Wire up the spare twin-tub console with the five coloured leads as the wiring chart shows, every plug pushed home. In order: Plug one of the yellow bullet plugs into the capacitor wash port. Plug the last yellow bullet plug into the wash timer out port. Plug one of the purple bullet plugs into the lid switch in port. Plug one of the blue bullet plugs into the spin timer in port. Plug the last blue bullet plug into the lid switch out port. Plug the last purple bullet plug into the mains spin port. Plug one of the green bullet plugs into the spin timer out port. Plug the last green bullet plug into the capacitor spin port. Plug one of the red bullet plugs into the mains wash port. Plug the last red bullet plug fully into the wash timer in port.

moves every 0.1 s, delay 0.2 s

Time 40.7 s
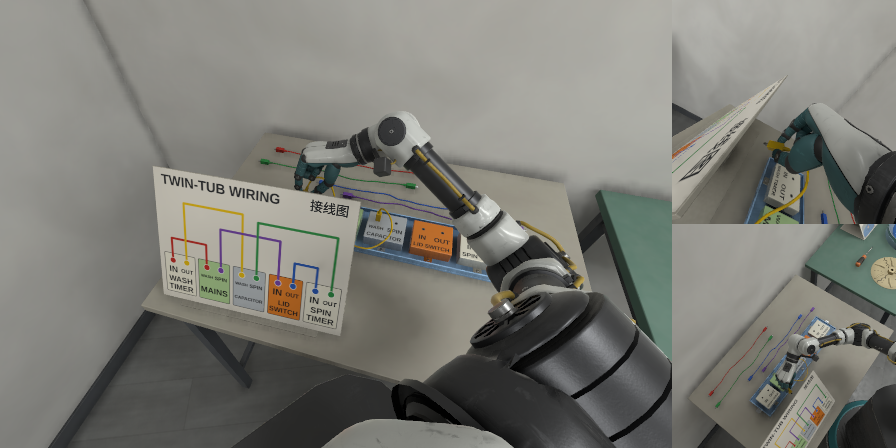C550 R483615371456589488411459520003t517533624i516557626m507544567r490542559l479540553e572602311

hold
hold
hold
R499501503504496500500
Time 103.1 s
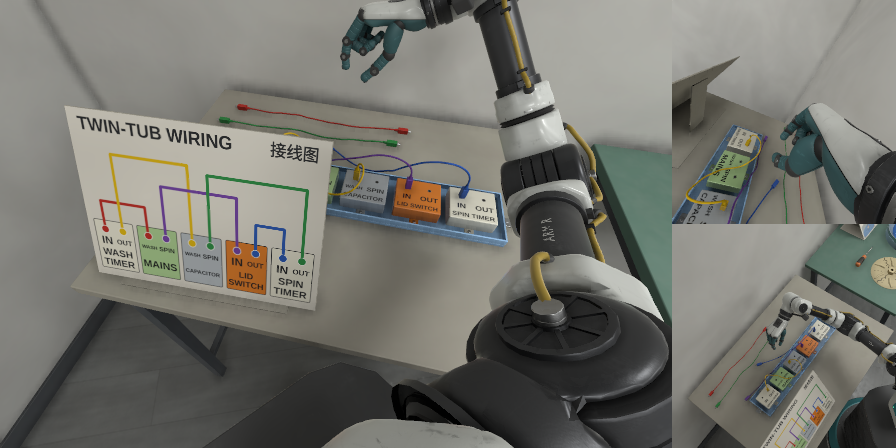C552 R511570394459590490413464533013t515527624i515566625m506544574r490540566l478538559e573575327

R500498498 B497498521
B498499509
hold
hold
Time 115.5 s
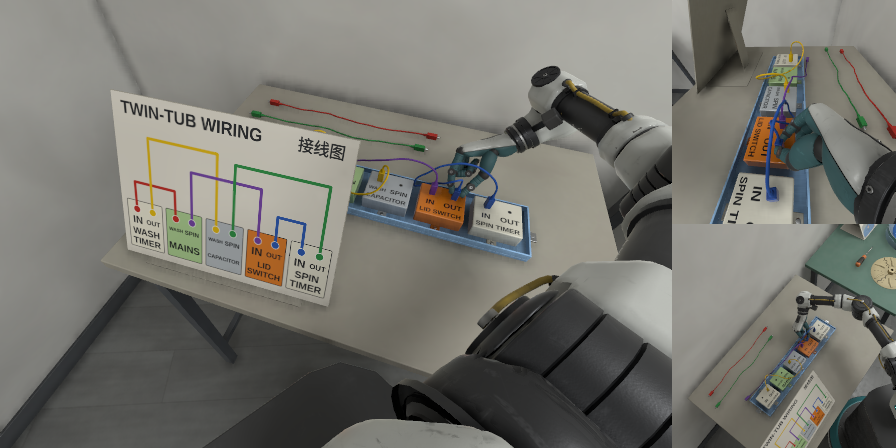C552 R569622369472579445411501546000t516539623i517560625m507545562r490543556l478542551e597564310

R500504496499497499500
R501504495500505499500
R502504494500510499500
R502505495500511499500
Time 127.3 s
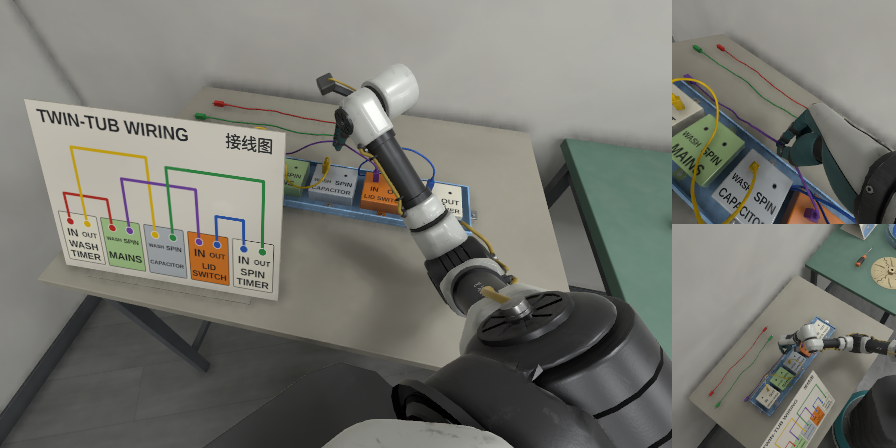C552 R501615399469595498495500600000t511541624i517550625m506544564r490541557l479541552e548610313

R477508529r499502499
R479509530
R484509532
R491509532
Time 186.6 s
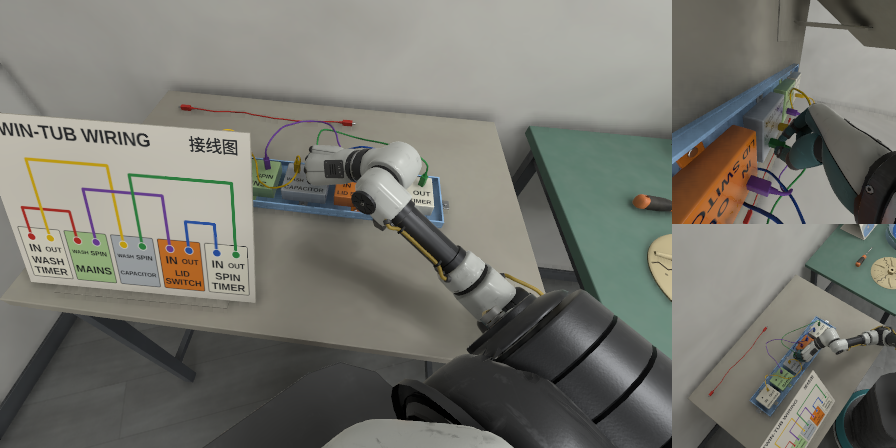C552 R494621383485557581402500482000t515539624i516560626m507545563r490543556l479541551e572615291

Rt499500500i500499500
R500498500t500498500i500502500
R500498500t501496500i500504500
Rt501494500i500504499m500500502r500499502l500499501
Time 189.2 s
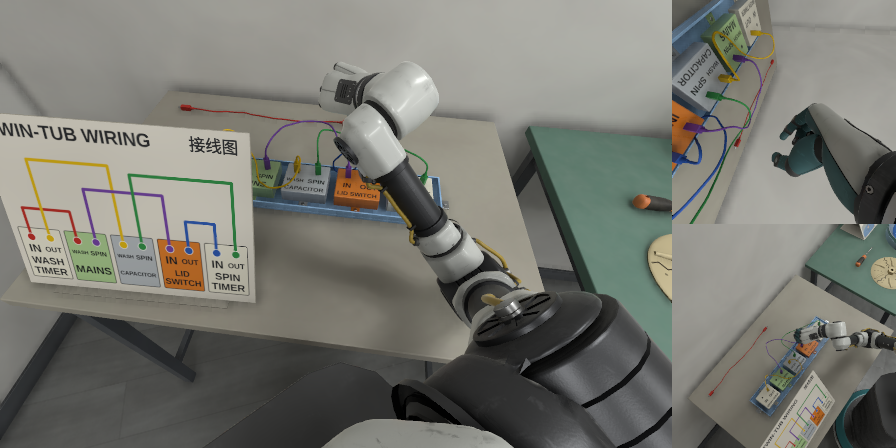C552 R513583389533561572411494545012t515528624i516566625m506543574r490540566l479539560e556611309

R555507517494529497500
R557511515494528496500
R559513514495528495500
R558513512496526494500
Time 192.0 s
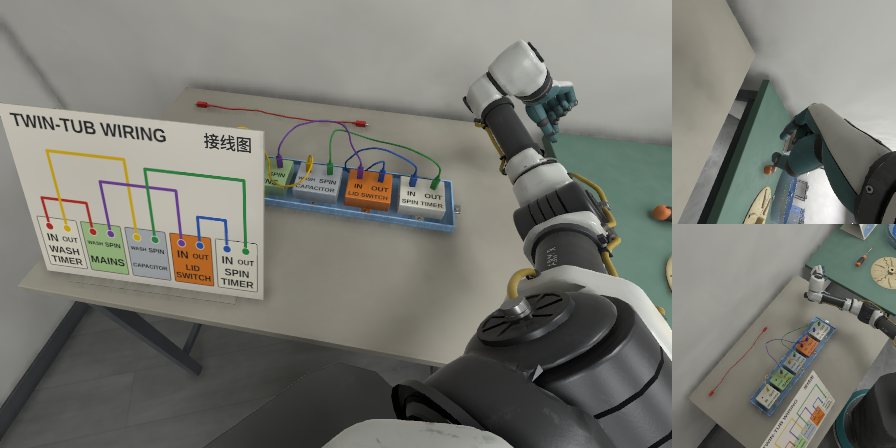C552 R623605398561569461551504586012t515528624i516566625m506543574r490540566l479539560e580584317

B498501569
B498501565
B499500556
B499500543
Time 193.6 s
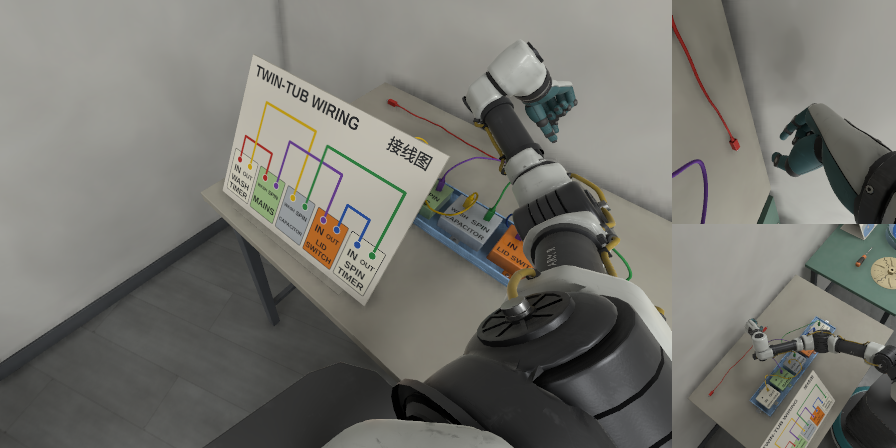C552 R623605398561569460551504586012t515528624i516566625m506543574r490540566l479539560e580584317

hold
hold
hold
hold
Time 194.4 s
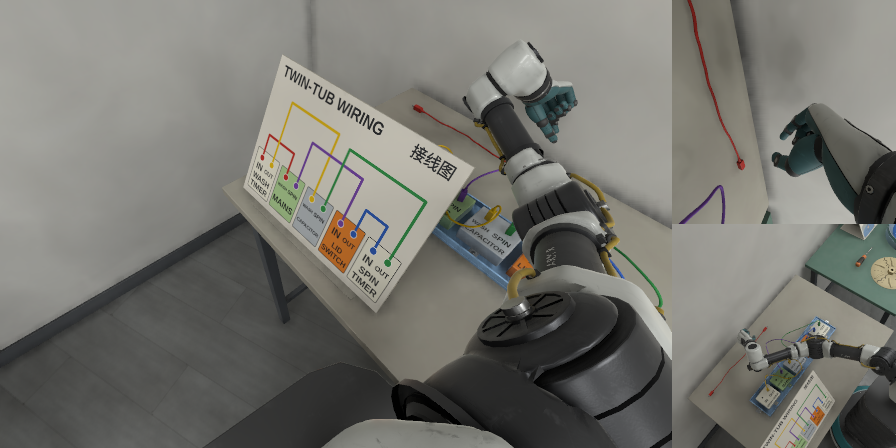C552 R624606398561569460551504586012t515528624i516566625m506543574r490540566l479539560e580585317

R507504492501505500500
R515511486502511500500
R522516480503515500500
R525519478503517499500
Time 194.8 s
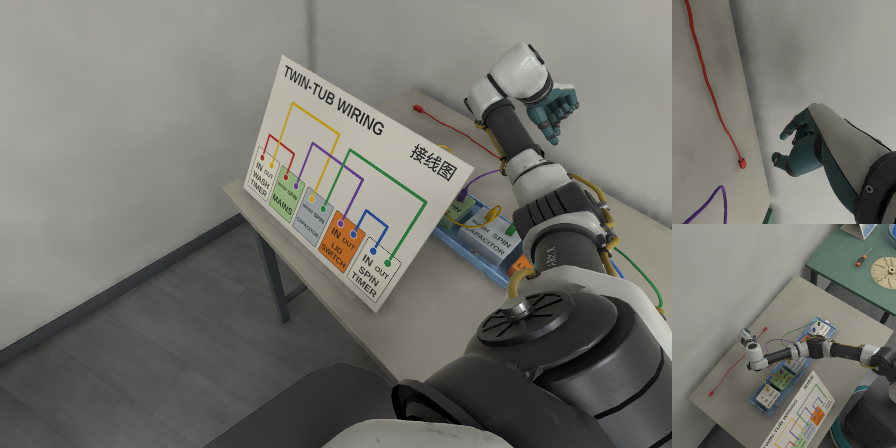C552 R627608396557569457558503582012t515528624i516566625m506543574r490540566l479539560e580585317

R522521480502515499500
R515521484502510500500
R509518489501505500500
R505512492
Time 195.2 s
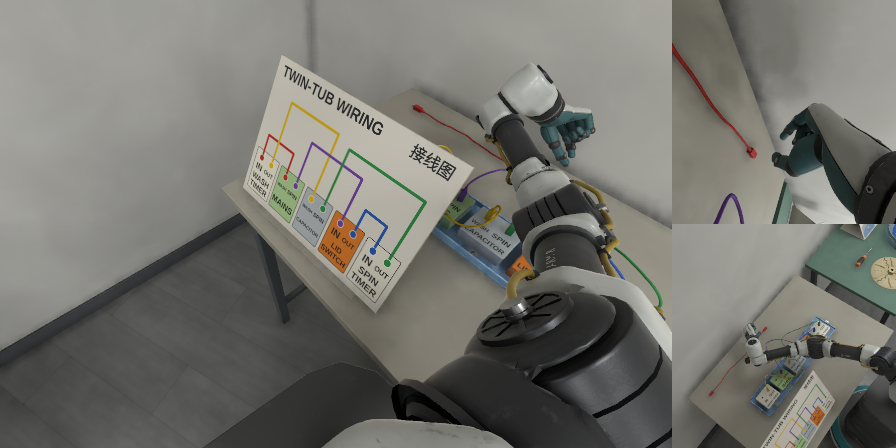C552 R635618388548571448573500568012t515528624i516566625m506543574r490540566l479539560e580586316

R501506495
hold
hold
hold
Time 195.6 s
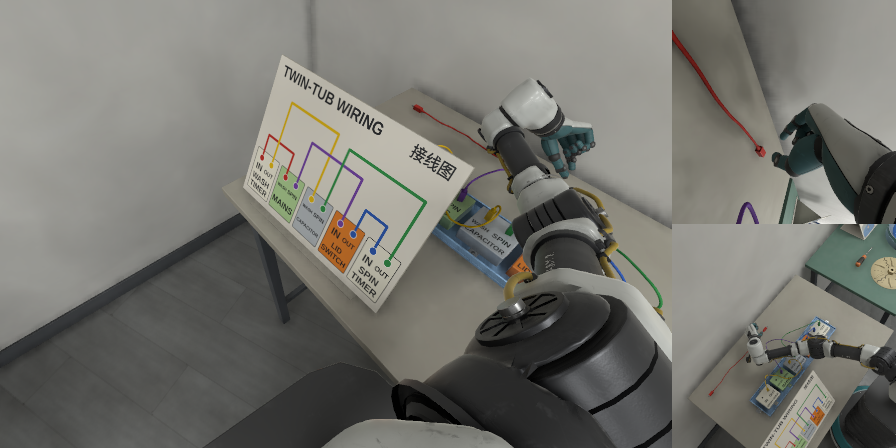C552 R636622386547571448574500567012t515528624i516566625m506543574r490540566l479539560e580587315

hold
R503504493
R508511488
R511516485
R510516485
R508515487
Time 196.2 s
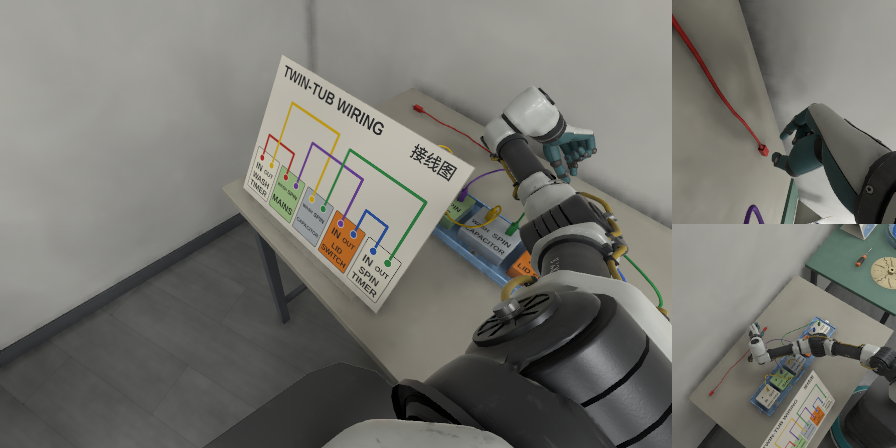C552 R639626383547571448574500567012t515528624i516566625m506543574r490540566l479539560e584587312

R506513490
R504511493
R502507495
R500503496
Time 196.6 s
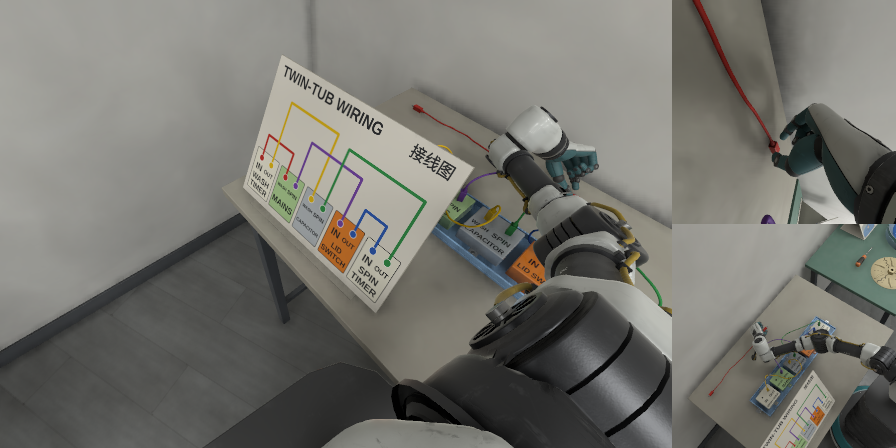C552 R643633380547571448574500567012t515528624i516566625m506543574r490540566l479539560e586588309

hold
hold
Ri499500500
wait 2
R500497498
hold
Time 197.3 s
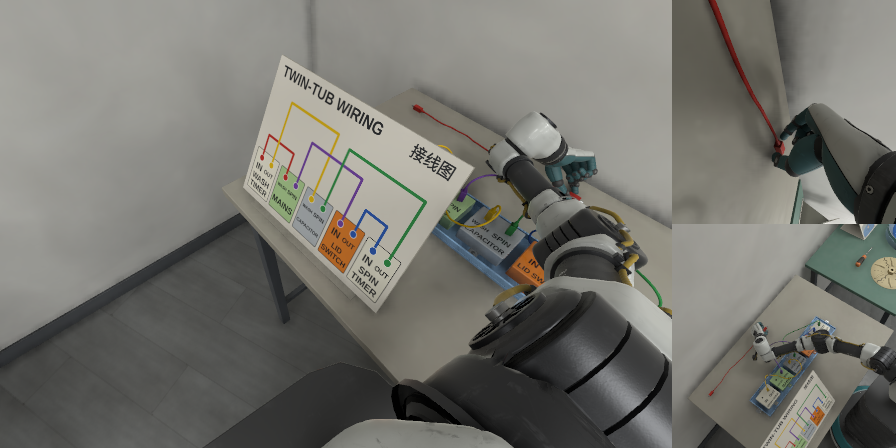C552 R643634379547571448574500567013t515528624i515566625m506543574r490540566l479539560e587589308

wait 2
Rt500505500i501495500
hold
Ri501495500
Rt500504500i500495500
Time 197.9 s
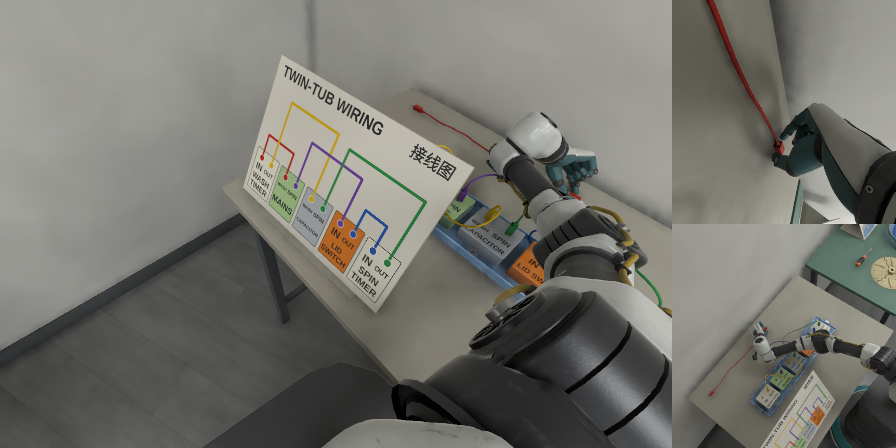C552 R643634379547571448574500567009t515530624i515564626m506543574r490540566l479539560e587589308

Rt500504500i500495500
Rt500504500i500495500
Rt500502499i500497499
Rt500507498i501492497m500500498r500500499l500500498
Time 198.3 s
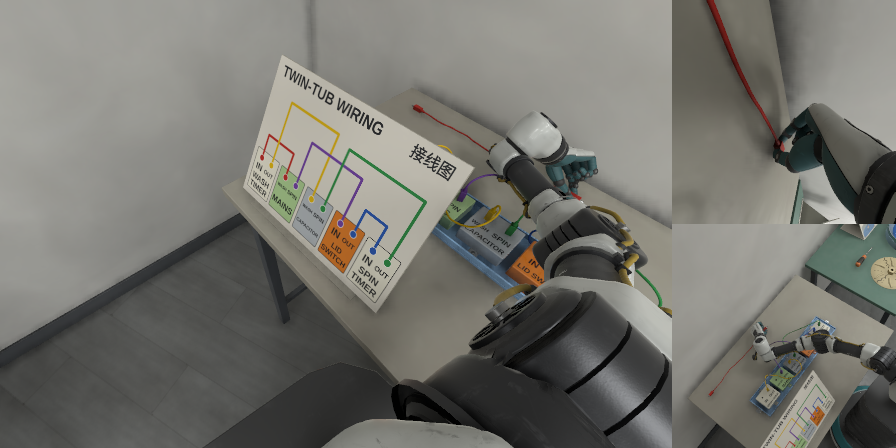C552 R643634379547571448574500567003t515534625i516559626m506543574r490540566l479539560e587589308

Rt501511496i502488495m500500497r500500497l501500497
Rt501512496m500500497
Rt501513496i502489496m500500497r500500497l501501497
Rm500500497r500500497
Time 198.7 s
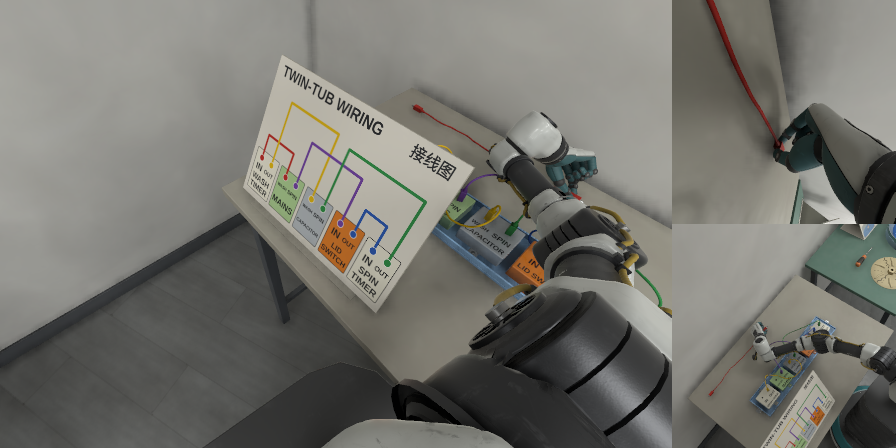C552 R643634379547571448574500567002t515534624i516557625m506543572r490540564l479539557e587588308

Rm500500497l500500498
Rm500500497r500500497l500500498
hold
R499495497m500500497r500501497l500501498
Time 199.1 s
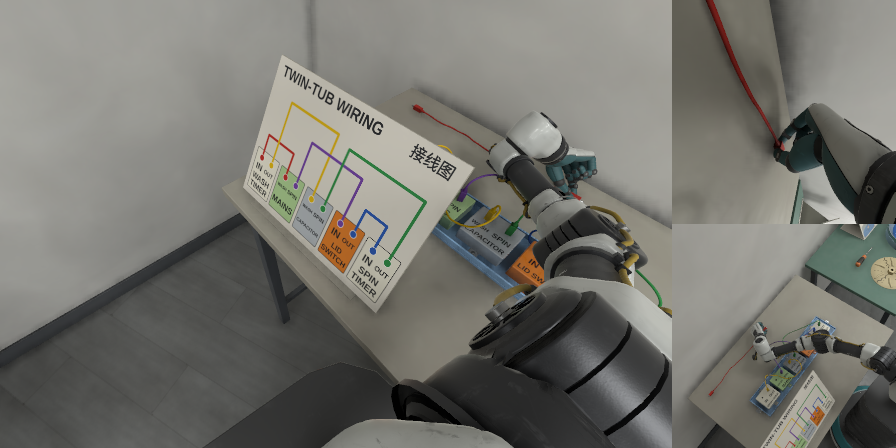C552 R643634379547571448574500567001t515534624i516557625m506544568r491540560l479540554e587589308

R499487497500500499500
R499478497499500498500t502513496m500500497l500501498
R497469497497500497500m500501498r499501499
R495463496495500495500
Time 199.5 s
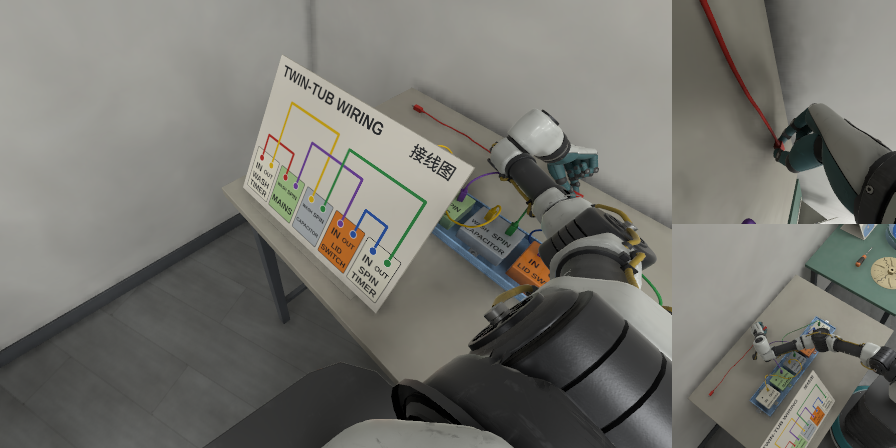C552 R643630379548570447574500567001t515534624i516557625m506544565r491541557l479541552e589586307

R493458493492501491500
R494455488489503487500m500500499r500501499l500501499
R499454482488506485500
R506459475487509483500
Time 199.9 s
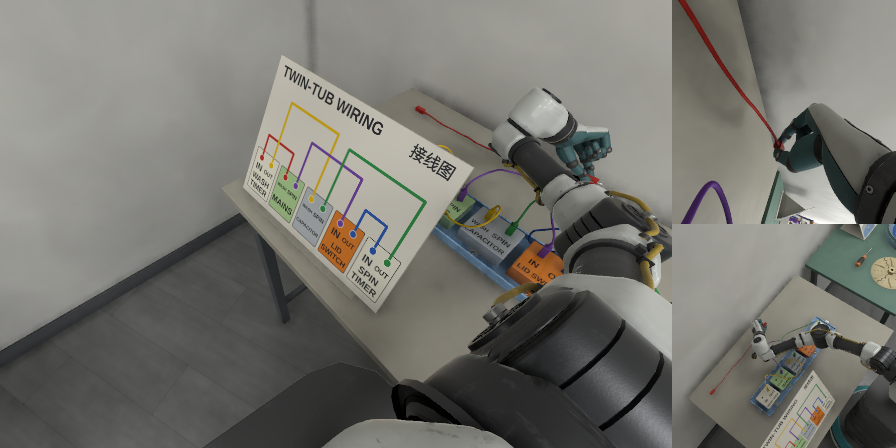C552 R641613377555557439575498566002t515535624i516557625m507545563r490542556l478541551e590582309

R516465470488511482500
R522471466489512482500
R527474465490513482500
R528477465491512482500
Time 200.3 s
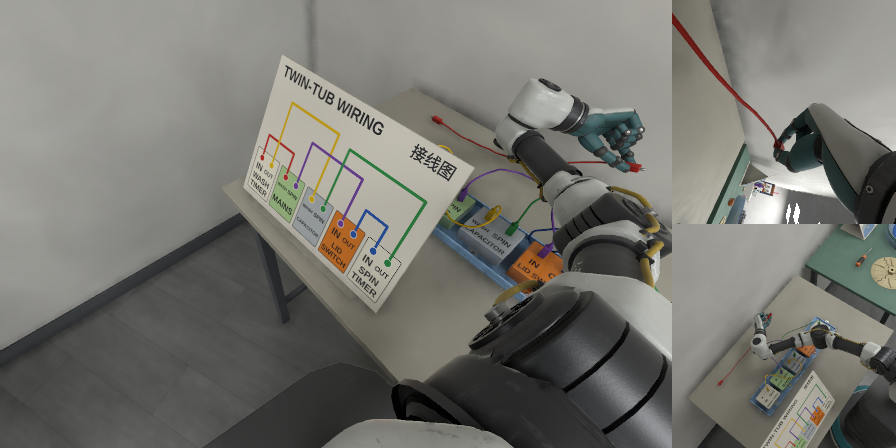C552 R647598365556531423582489556002t515535624i516557625m507545563r490542556l478542550e591581308

R527477466492510483500
R525477469493509484500
R521479473494507486500
R516483478495505488500
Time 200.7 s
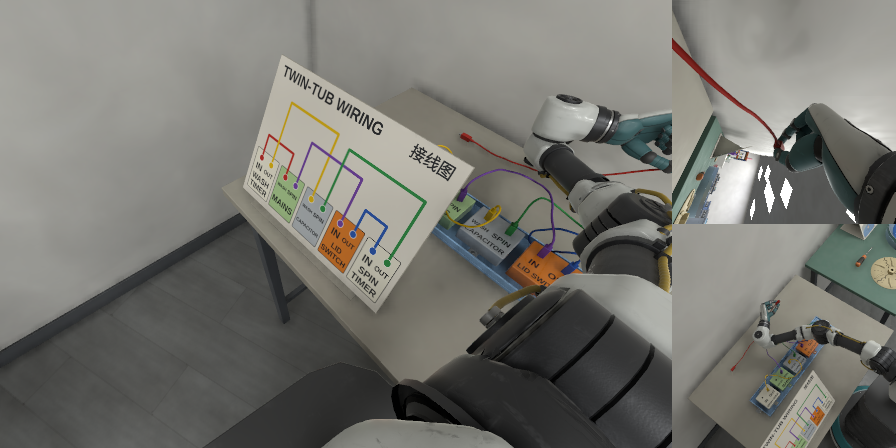C552 R659588352548509413586474544002t515535624i516557625m507545563r490542556l478542550e595577306

R510485484497503490500
R506488488499502492500
R502492493499501495500
hold
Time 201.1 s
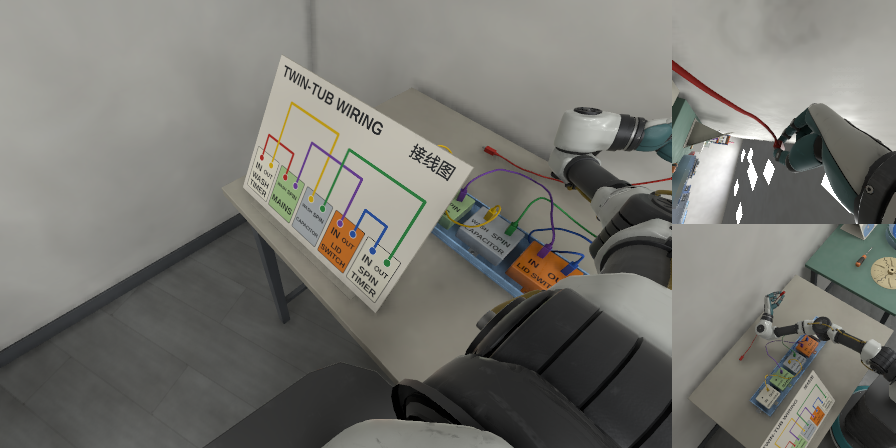C552 R664582345543497410583463541002t515535624i516557625m507545563r490542556l478542550e597575304

hold
hold
R498497496
hold
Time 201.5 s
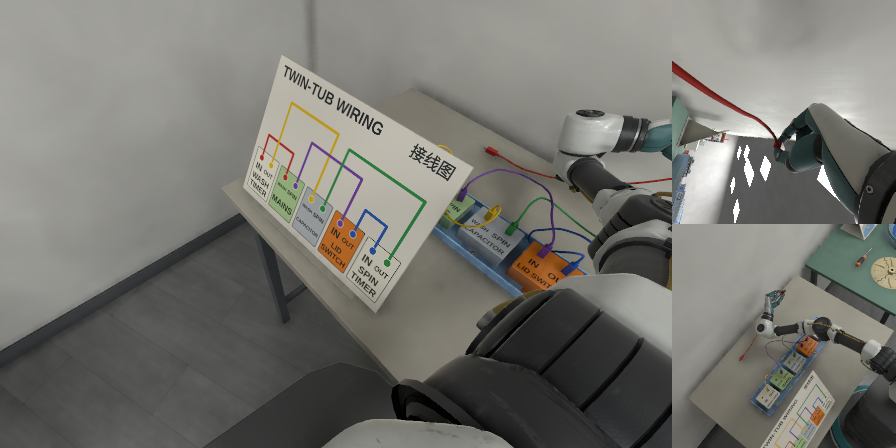C552 R664582345543496410583462541002t515535624i516557625m507545563r490542556l478542550e597576304

R496493503501497501500
R492488514502494503500
R487482525502491505500
R482479532500488507500
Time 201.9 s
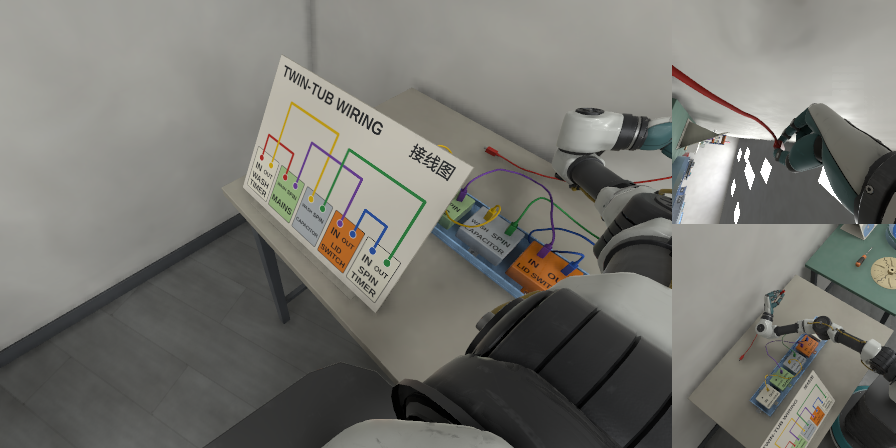C552 R664580348547498412582463544002t515535624i516557625m507545563r490542556l478542550e597574305

R475478538495484510500
R468480542488481513500
R465487540482481514500
R465494533479482514500
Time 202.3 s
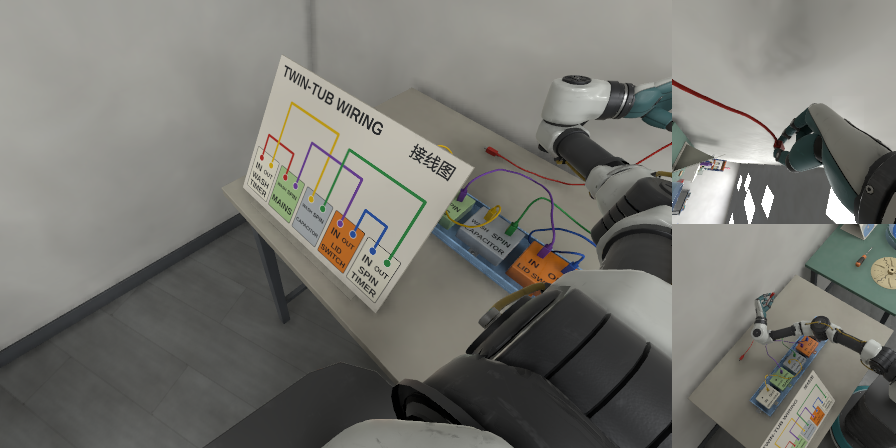C552 R655572365565500424575479563002t515535624i516557625m507545563r490542556l478542550e596571308

R465500526476484514500
R467503519474486514500
R472507513475489517500
R478508505478492520500
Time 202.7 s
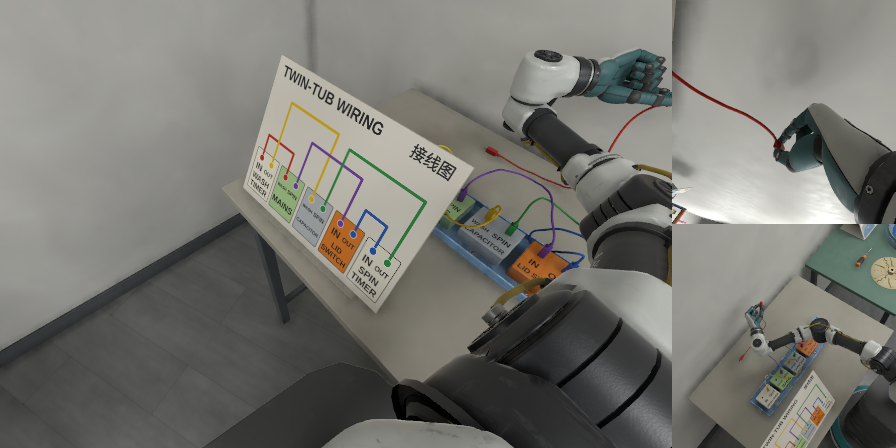C552 R641572379582493443558518580002t515535624i516557625m507545563r490542556l478542550e594574309

R483506501482495524500
R486500500487496528500
R485494508490492528500
R482486519492484524500
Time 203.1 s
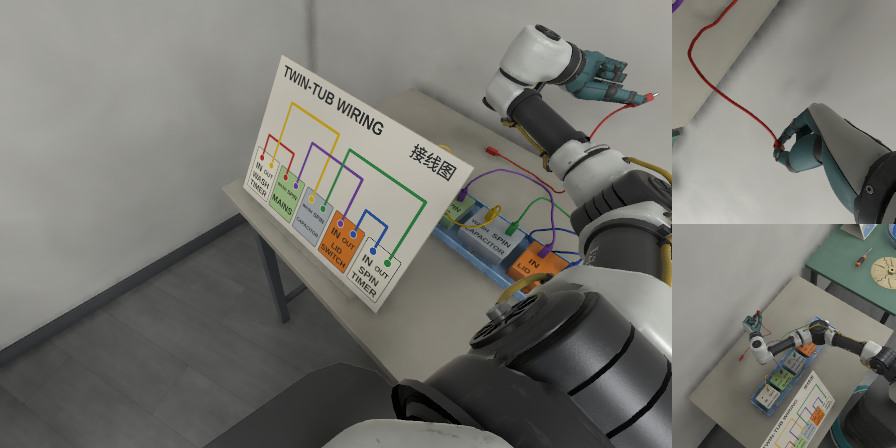C552 R634576382587508451537556575002t515535624i516557625m507545563r490542556l478542550e592572312

R480488527495477521500
R480491530497474519500
R482500528497474519500
R483512527497475520500
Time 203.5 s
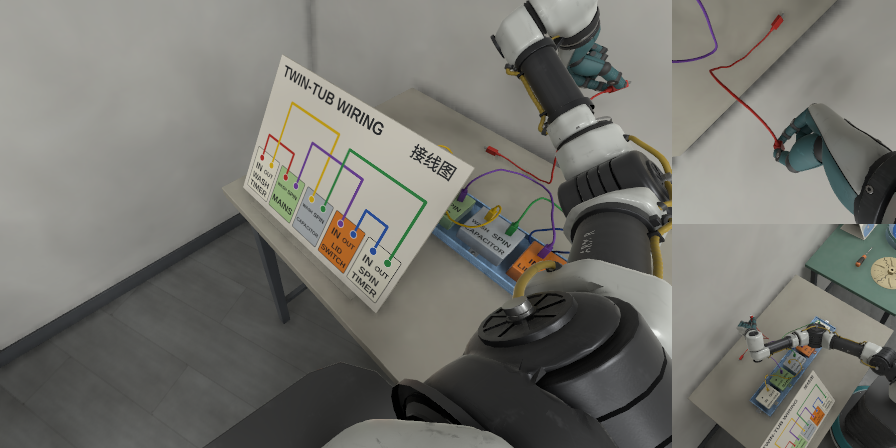C552 R626573393591533476494568573002t515535624i516557625m507545563r490542556l478542550e588570317

R483526522497478523500
R481538516497483527500
R480544507496488529500
R478545500496493531500
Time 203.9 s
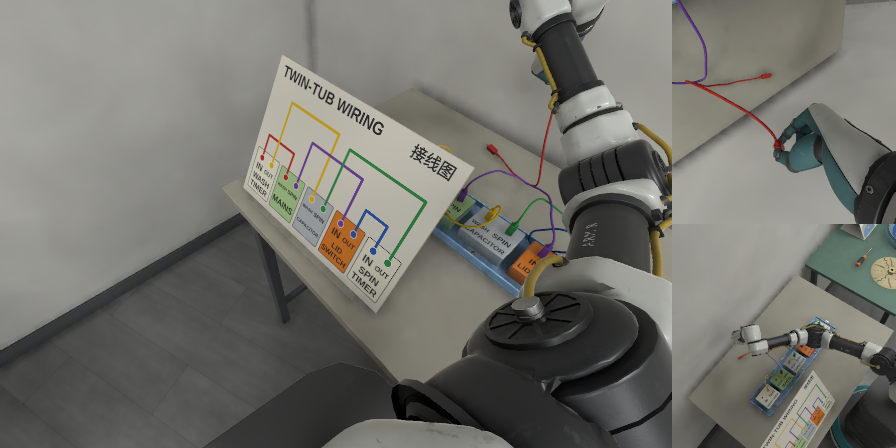C552 R618584405578562502450561561002t515535624i516557625m507545563r490542556l478542550e588567318

R475543493495498532500
R473537488494503532500
R470530485493506531500
R467524482491507531500
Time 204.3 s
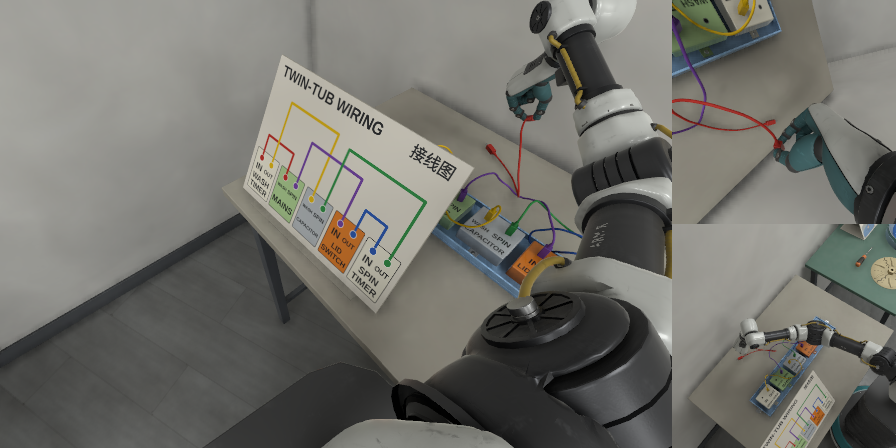C552 R606604404543590499425536555002t515535624i516557625m507545563r490542556l478542550e590565316

R465517479488508530500t503513496r500501500
R464511478486509529500
R463505477485509528500
R464501476483509526500
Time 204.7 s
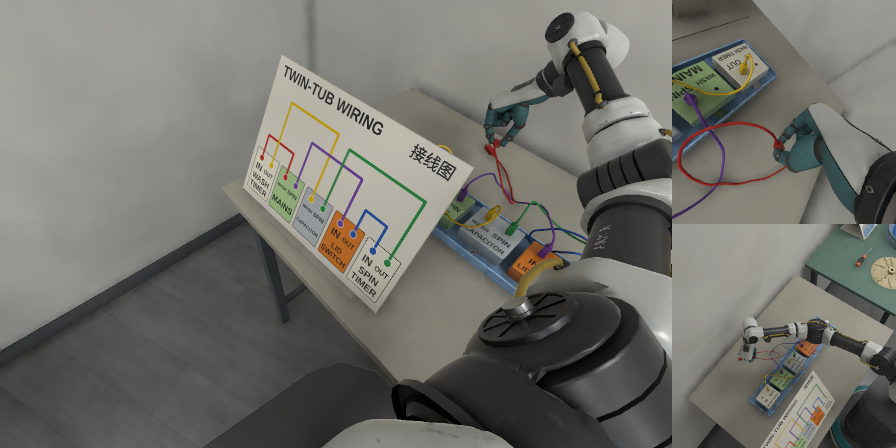C552 R589613396495598479422509562002t516535624i516557625m507545563r490543556l478542550e591566316

R466497475481508524500
R469496476481506522500
R472499477483505519500
R476504479486503515500
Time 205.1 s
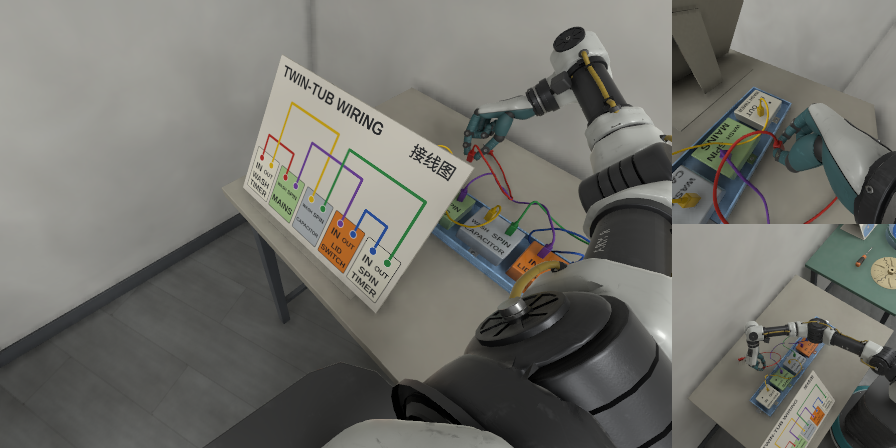C552 R575612387464584460427501568002t516535624i516557625m507545563r490543556l478542550e592566315

R483507482491502510500
R489509488496501505500t500512496i502488496
R495507493
R497503496
